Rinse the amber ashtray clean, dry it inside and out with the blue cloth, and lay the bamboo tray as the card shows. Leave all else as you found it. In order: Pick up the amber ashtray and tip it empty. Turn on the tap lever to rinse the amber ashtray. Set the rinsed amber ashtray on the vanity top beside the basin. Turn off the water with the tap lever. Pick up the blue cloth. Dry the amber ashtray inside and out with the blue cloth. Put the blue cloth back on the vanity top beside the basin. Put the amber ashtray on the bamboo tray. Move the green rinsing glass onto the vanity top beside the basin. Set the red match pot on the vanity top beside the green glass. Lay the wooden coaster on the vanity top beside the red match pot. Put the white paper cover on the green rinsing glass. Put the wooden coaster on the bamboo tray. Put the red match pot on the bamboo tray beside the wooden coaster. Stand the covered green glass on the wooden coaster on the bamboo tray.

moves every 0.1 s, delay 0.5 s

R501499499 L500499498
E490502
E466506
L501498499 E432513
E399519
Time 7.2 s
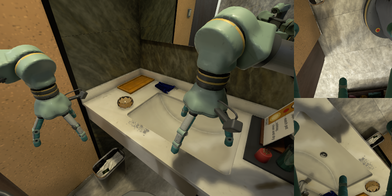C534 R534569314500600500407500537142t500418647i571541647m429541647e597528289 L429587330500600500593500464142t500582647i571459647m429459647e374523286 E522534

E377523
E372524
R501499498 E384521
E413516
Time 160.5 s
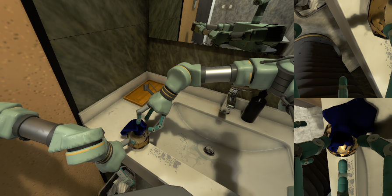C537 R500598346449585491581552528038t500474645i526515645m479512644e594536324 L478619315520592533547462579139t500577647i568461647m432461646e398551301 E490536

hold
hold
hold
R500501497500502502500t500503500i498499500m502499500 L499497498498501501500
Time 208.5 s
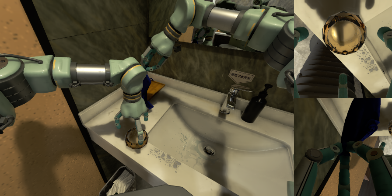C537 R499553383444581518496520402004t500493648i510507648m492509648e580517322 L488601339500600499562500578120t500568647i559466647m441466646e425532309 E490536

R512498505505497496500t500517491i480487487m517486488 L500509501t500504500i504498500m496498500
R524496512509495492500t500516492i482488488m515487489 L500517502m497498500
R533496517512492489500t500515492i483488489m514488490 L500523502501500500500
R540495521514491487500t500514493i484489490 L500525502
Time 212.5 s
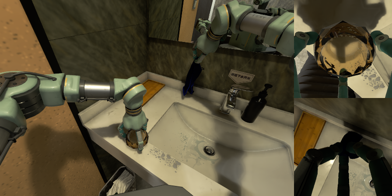C537 R564557419492581558573545448005t500493648i509509648m490508647e592519318 L488617341500600500562500578094t500556647i545475647m450472647e426543312 E490536

hold
hold
hold
hold
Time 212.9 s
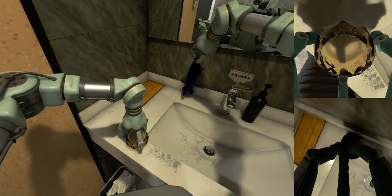C537 R564557419492581558573545448005t500493648i509509648m490508647e592519318 L488617341500600500562500578094t500556647i545475647m450472647e426543312 E490536

hold
hold
hold
hold
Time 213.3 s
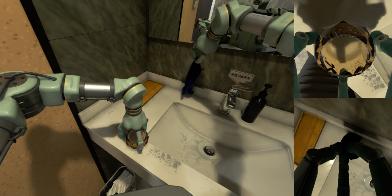C537 R564557419492581558573545448005t500493648i509509648m490508648e592519318 L488617341500600500562500578094t500556647i545475647m450472647e425543312 E490536

hold
hold
hold
hold
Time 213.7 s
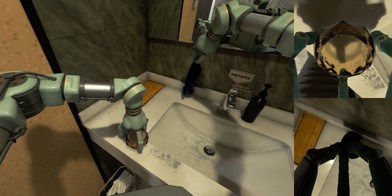C537 R564557419492581558573545448005t500493648i509509648m490508647e592519318 L488617341500600500562500578094t500556647i545475647m450472647e425543312 E490536

hold
hold
hold
Lm524516497
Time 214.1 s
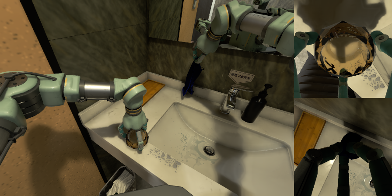C537 R564557419492581558573545448005t500493648i509509648m490508648e592519318 L488617341500600500562500578094t500556647i545475647m450472647e425543312 E490536

hold
hold
hold
hold
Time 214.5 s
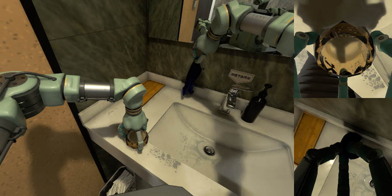C537 R564557419492581558573545448005t500493648i509509648m490508648e592519318 L488617341500600500562500578094t500556647i545475647m450472647e425543312 E490536

R499499498
R499503498
R499508497e499503502
R499517496e503507501
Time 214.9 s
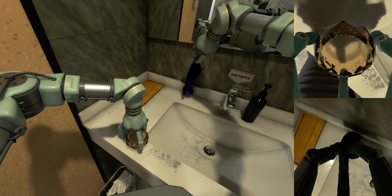C537 R564557419492581558573545448005t500493648i509509648m490508648e592519318 L488617341500600500562500578094t500556647i544475647m449472647e426543312 E490536

R497525496500500501500e505510502
R491531501502500501500
R484534507503500502500
R476534512505500502500 Lt500482498i477514495m526515497
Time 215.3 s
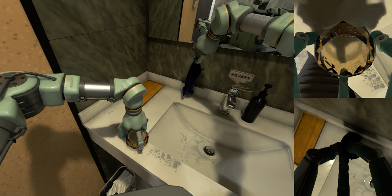C537 R564559419492581558573545448005t500493648i509509648m490508648e592520318 L488617341500600500562500578094t500556647i544475647m449472647e426543312 E490536

R472533515506499502500
R470533517506499502500
R470533517506499502500
R470532518507500503500
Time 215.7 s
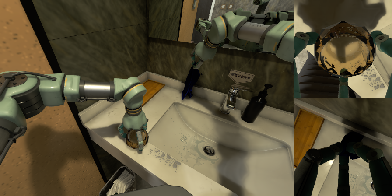C537 R562568419491580559572546449005t500493648i509509648m490508647e594523319 L488617341500600500562500578094t500556647i544475647m449472647e425543312 E490536

R470532517507500503500
R474534515
R479536511
R490537504499500499500
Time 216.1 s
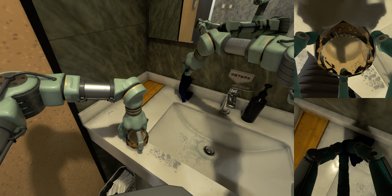C537 R553579425489576564572551452005t500493648i509509648m490508647e590530323 L488617341500600500562500578094t500556647i545475647m450472647e426543312 E490536

R500537497496500498500
R509536491493500497500
R514534488492501496500
R519529486491501496500
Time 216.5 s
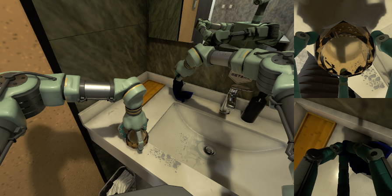C537 R544590431487572568570555455005t500493648i509509648m490507647e584538328 L488617341500600500562500578094t500556647i545476647m450472647e426543312 E490536

R522524484492501496500
R524519482492501497500
R525517480492500497500
R525515480492500497500
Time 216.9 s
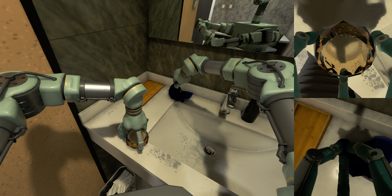C537 R546603430489576564571551452005t500493648i509509648m490508647e583543329 L488617341500600500562500578094t500556647i545476647m450472647e426543312 E490536

R525514481493501497500
R520511484494501497500
R515508488
R508504492497500499500
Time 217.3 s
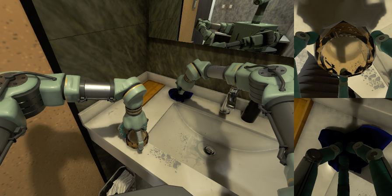C537 R554611425493582557573543447005t500493648i509509648m490508647e586545328 L488617341500600500562500578094t500556647i545476647m450472647e426543312 E490536

hold
hold
Ri486488490m514490491
R500499498t500515492i483487489m516489490
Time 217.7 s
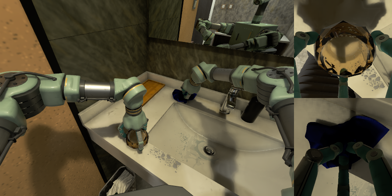C537 R561615420495586551574537443005t500493648i509509648m490508647e590545327 L488617341500600500562500578094t500556647i545476647m450472647e426543312 E490536

Rt500517491i481485487m518487488
R499499499t500519488i478484483m522486485
R497499500t500521487i476483481m524485483
R495499502t500522486i475482480m524484482
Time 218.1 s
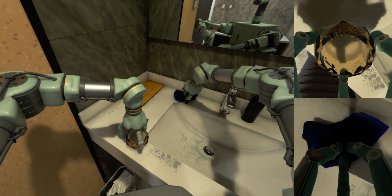C537 R562616419495587550574536443005t500493648i509509648m490508647e591546326 L488617341500600500562500578094t500556647i545476647m450472647e426543312 E490536

R492499503t500522487
R490499504
R491499504
R493499502t500518489i479484483m521486485
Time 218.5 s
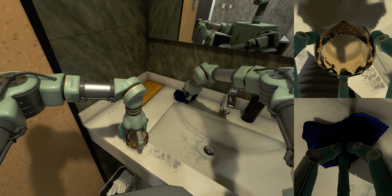C537 R562616419495587549574536443004t500494648i508509648m490508647e591546326 L488617341500600500562500578094t500556647i545476647m450472647e426543312 E490536

Rt500501495i494493492m507494493
Rt500483499i512503498m490504499
Rt500477500i518507499m484508500
R499498499t500476500i519509500m482510501
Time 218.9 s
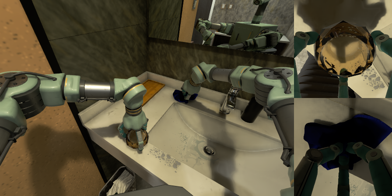C537 R559616420496587549574536443004t500494648i508509648m490508647e588546328 L488617341500600500562500578094t500556647i545476647m450472647e426543312 E490536

Rt500482500m488507501
Rt500491499i505503500m495502500
Rt500501500m499500500
R499495498t500494500i508505500m490506500
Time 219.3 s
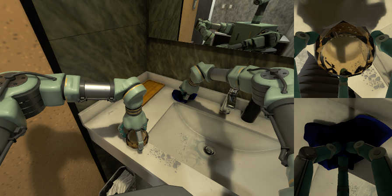C537 R559616421496587549574536443021t500481646i516509646m484509646e587547328 L488617341500600500562500578094t500556647i545476647m450472647e426543312 E490536

R499490497t500487501i514508501m484510500
R499482496m485509500 L499495499
R500472494t500492500i508505500m488507499 L499488498
R500464493m495503500 L500475499
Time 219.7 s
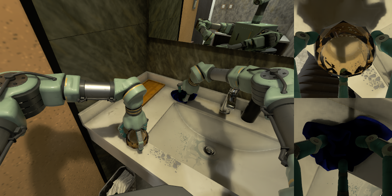C537 R559616421496587549574536443049t500465646i528516646m473515646e587547328 L488617341500600500562500578094t500556647i545476647m450472647e426543312 E490536

R500458492m499500500 L500458499
R499457490m502499500 L500443500500499500500
R499457489m502499500 L499435502500498500500
R497455485e503473490 L498433505500495500500
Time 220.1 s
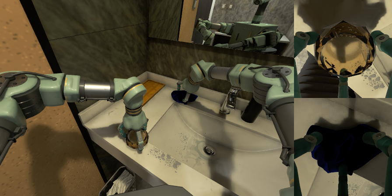C537 R559612420496587549574536443079t500453647i540523647m458524646e588544327 L488617341500600500562500578094t500556647i545476647m450472647e426542311 E490536

R495451478 L498433509500493500500
R492447469 L497434511500491500500
R490444461 L497435512500490500500
R489444455500499499500 L497443511501491500500i477514495m524515497
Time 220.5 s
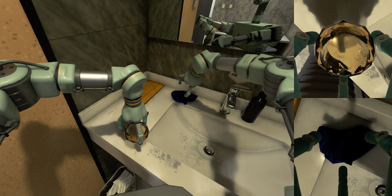C537 R559599418496587550574536443081t500452646i541524647m458524646e591536325 L488602341500600500562500579094t500556647i545476647m450472647e426533309 E490536

R488445452499498499500 L498455508501492500500
R487451452496494498500 L498471505
R487459453492489496500 L499484502
R488471457489484495500 L498492501500499500500
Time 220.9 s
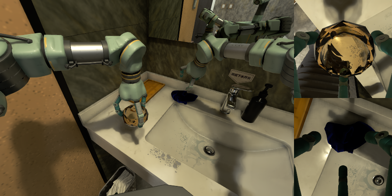C537 R557583410495587550574537443080t500452646i541524647m458524646e595525319 L487581345500600500554500584094t500556647i545476647m450472647e429520305 E490536

R490482462487481494500
R492491467487480494500
R493495470487480493500
R493497471487480493500
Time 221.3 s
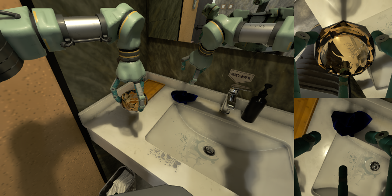C537 R553567395495588547577533446080t500452646i541524647m458524646e599514311 L487570348500600500548500587094t500557647i545476647m450472647e432514303 E490536

R493497472487481493500 L499498498
R493497472486481494500
R493497472486480494500e488498506
R493497472487480494500e488498507
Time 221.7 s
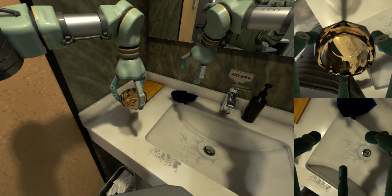C537 R551563383492594533589521460080t500452646i541524647m458524646e599510308 L487569348500600500548500588094t500557647i545476647m450472647e432513303 E490536

R492498472487480493500
R493498475489483494500
R494498479491486495500
R496498486494491497500
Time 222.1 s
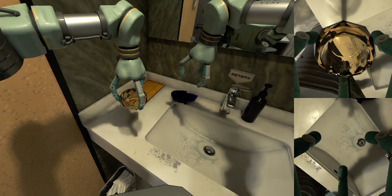C537 R549563374494598517597509479080t500452646i541524647m458524646e596507308 L487569348499600500548500588094t500557647i545476647m450472647e432513303 E490536

R498498492
hold
hold
hold
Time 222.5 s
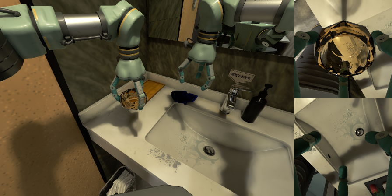C537 R547563366499600503600501498080t500452646i541524647m458524646e592505309 L487570348499600500548500588094t500557647i545476647m450472647e432514303 E490536

hold
hold
hold
L499497498
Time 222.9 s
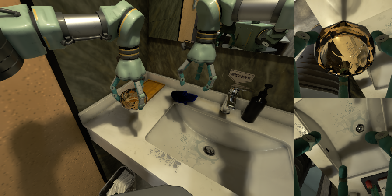C537 R547563364500600500600500502080t500452646i541524647m458524646e591505309 L487570348499600500548500588094t500557647i545476647m450472647e432514303 E490536

hold
hold
B500500497
B500500490
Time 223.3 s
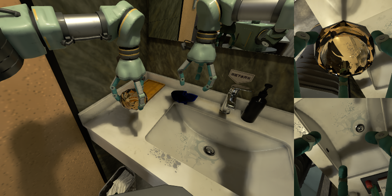C537 R547563364500600500600500502080t500452646i541524647m458524646e591505309 L487570348499600500548500588094t500557647i545476647m450472647e432514303 E490536

B500501479
B501502466
B501502455
B501502446
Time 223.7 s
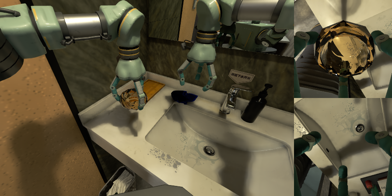C537 R547563364500600500600500502080t500452646i541524647m458524646e592505309 L487570348500600500548500588094t500557647i545476647m450472647e432514303 E490536

B501502438
B502503430
Lt499481499i476513495m524516497 B502503424
B502503420
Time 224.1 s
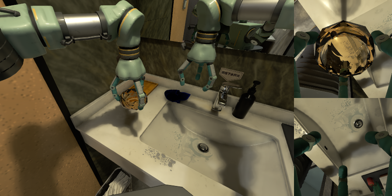C537 R547563364500600500600500502080t500452646i541524647m458524646e592505309 L487570348500600500548500588094t500557647i545476647m450472647e432514303 E490536

B502503418
B502503418
B502503419
B501503423
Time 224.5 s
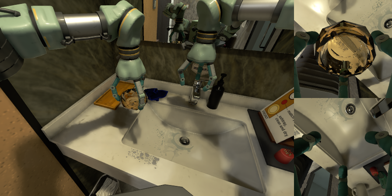C537 R547563364500600500600500502080t500452646i541524647m458524646e592505309 L487570348499600500548500588094t500556647i545476647m450472647e432514303 E490536

B501503428
B501503434
B502502442
B501502451
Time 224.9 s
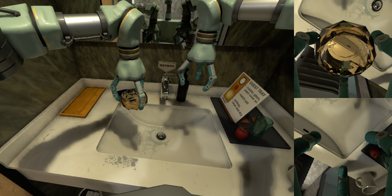C537 R547563364500600500600500502080t500452646i541524647m458524646e592505309 L487570348499600500548500588094t500557647i544476647m449473647e432513303 E490536

B501501462
Lt499481499i478514495 B501501473
B501501485
hold
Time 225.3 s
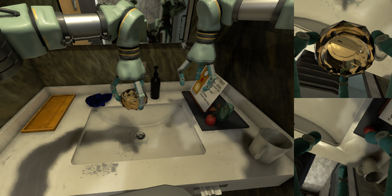C537 R547562364500600501600500502080t500452646i541524647m458524646e591505309 L487569348499600500548500588094t500557647i544476647m449473647e432514303 E490536

R498498498
hold
hold
hold
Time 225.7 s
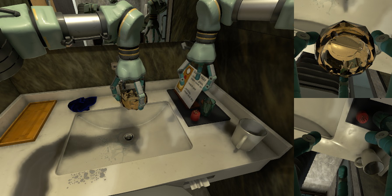C537 R547563364500600500600500502080t500452646i541524647m458524646e591505309 L487570348499600500548500588094t500557647i544476647m449473647e432514303 E490536

hold
hold
hold
L491500499
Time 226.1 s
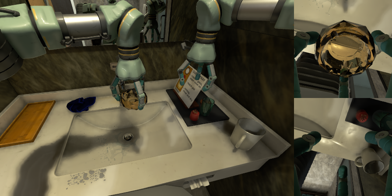C537 R547563364500600500600500502080t500452646i541524647m458524646e592505309 L487570348500600500548500588094t500557647i544476647m450473647e432514303 E490536

L481503500
L463508502
L448512504500500499500
L437515505
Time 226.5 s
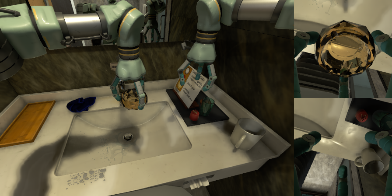C537 R547563364500600500600500502080t500452646i541524647m458524646e591505309 L487570348499600500548500588094t500557647i544476647m450473647e432514303 E490536

L433516504
L432517504
L432517504t499481499m525514497
L432517504
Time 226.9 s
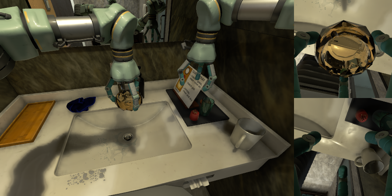C537 R547563364500600500600500502080t500452646i541524647m458524646e591505309 L478572349500600500548500588094t500557647i544476647m450473647e424515302 E490536

L432517503
L432517503
L432517503
L431517502
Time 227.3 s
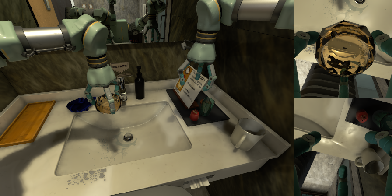C537 R547563364500600500600500502080t500452646i541524647m458524646e592505309 L456578350501600500548500588094t500557647i544476647m450473647e409519298 E490536

L432517502
L432517501
L432517501
L432517500
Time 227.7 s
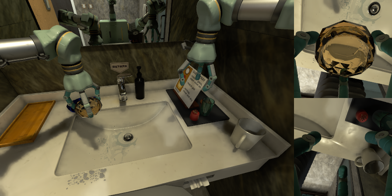C537 R547562364500600500600500502080t500452646i541524647m458524646e592505309 L434585352501600500548500588094t500557647i545476647m450473647e396524292 E490536

L432516499
L432516498
L432516497
L432517496
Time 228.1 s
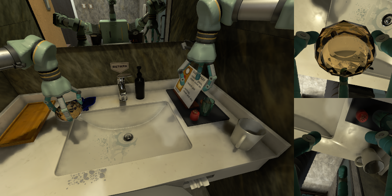C537 R547562364500600500600500502080t500452646i541524647m458524646e592505309 L412591353501600500548500588094t500557647i545476647m450473647e387528286 E490536

L433517495
L433517494
L433516492
L434514491
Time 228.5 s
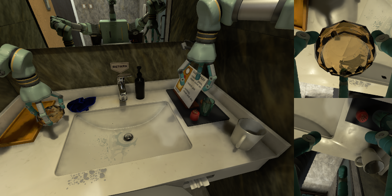C537 R547562364500600500600500502080t500452646i541524647m458524646e592505309 L390597353501600500548500588094t500557647i545476647m450473647e381533282 E490536

L439513491501500501500
L456516493
L475518495
L491514497
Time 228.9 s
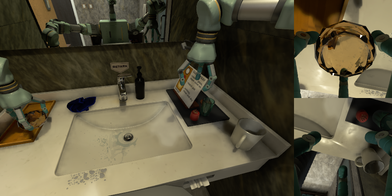C537 R547562364500600500600500502080t500452646i541524647m458524646e592505309 L368604351501600499548500588094t500557647i545476647m450473647e378539281 E490536

hold
hold
hold
hold
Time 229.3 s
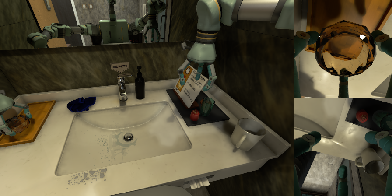C537 R547562364500600500600500502080t500452646i541524647m458524646e592505309 L351610349501600500548500588094t500557647i545476647m450473647e379545284 E490536

hold
hold
L504496498
L505496498t499480498i478513495m524515496
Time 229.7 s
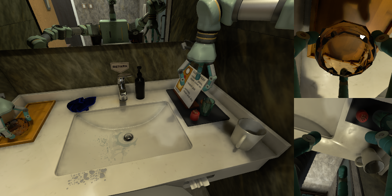C537 R547562364500600500600500502080t500452646i541524647m458524646e592505309 L351612349500600500548500588094t500557647i545476647m450473647e379547284 E490536

hold
hold
hold
hold
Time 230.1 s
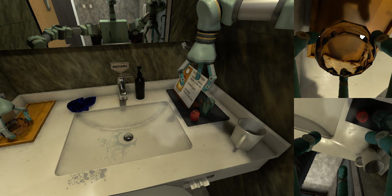C537 R547562364500600500600500502080t500452646i541524647m458524646e592505309 L351612349500600500548500588094t500557647i545476647m450473647e379547284 E490536

hold
hold
L502499498
L503501497
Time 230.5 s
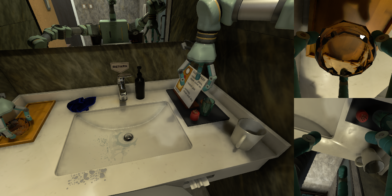C537 R547562364500600500600500502080t500452646i541524647m458524646e592505309 L351612349500600500548500588094t500557647i545476647m450473647e379547283 E490536

L503502497
L503503497
L502503498
L502504498
